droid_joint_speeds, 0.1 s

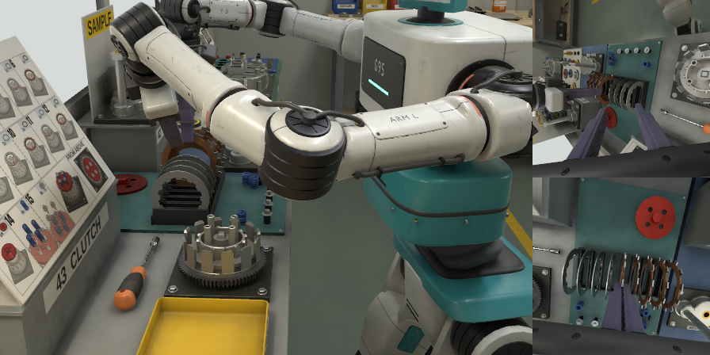R joints 100 54 -88 101 -83 100 -120, 455 -279 148, -1 -3 -100, -20 -98 3, 2. L joints 88 20 -68 78 -66 77 -118, 486 -70 235, -14 -69 -71, -12 72 -68, 53. Torso joints 355. Base. Camera 484 970 549, -14 -92 -37, -99 15 0

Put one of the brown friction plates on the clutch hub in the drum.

[0.35, -0.17, 0.19, -0.31, 0.27, 0.44, -0.05, 1.00, -0.07, -0.07, -0.07, 0.04, -0.07, -0.13, 0.03, 0.59, 0.002, 0.000, 0.000, 0.00]
